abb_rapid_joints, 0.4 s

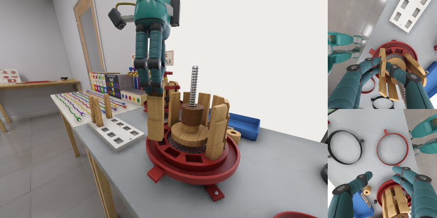R joints 100 64 -72 118 103 -90 -69, 386 -144 214, 0 0 -100, -82 57 0, 44, tips 0 -31 145, 12 30 146, -12 30 147. L joints 104 67 -76 117 -73 88 86, 385 160 221, -3 0 -100, 97 23 -3, 4, tips 0 12 145, 12 -9 147, -12 -10 146. Torso joints 477. Base. Head 27 20. Camera 191 42 251, 84 43 -34, 45 -89 0
T_ROB_R: MoveAbsJ [99.9,63.5,-71.6,117.8,103.4,-90.1,-69.2], vmax, fine, tool0;
T_ROB_R: g_MoveTo 44.2;
T_ROB_R: Set_thumb [0.0,-31.0,145.3];
T_ROB_R: Set_index [11.5,30.2,146.3];
T_ROB_R: Set_middle [-11.5,30.5,146.8];
T_ROB_L: MoveAbsJ [103.7,66.9,-76.4,117.2,-72.8,88.2,85.8], vmax, fine, tool0;
T_ROB_L: g_MoveTo 4.4;
T_ROB_L: Set_thumb [0.0,12.0,144.9];
T_ROB_L: Set_index [11.5,-9.3,146.6];
T_ROB_L: Set_middle [-11.5,-9.7,146.2];
Set_torso [476.9];
Set_base [0.0,0.0,0.0];
Set_head [26.9,19.8];

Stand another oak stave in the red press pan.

T_ROB_R: MoveAbsJ [99.6,63.3,-71.8,117.6,103.3,-90.0,-69.3], vmax, fine, tool0;
T_ROB_R: g_MoveTo 45.0;
T_ROB_R: Set_thumb [0.0,-31.6,145.1];
T_ROB_R: Set_index [11.5,31.1,146.4];
T_ROB_R: Set_middle [-11.5,30.7,147.0];
T_ROB_L: MoveAbsJ [106.4,52.5,-78.7,110.5,-73.8,86.0,100.6], vmax, fine, tool0;
T_ROB_L: g_MoveTo 0.0;
T_ROB_L: Set_thumb [0.0,-18.9,125.3];
T_ROB_L: Set_index [11.5,15.9,132.4];
T_ROB_L: Set_middle [-11.5,13.6,133.2];
Set_torso [477.9];
Set_base [-0.2,-0.2,0.0];
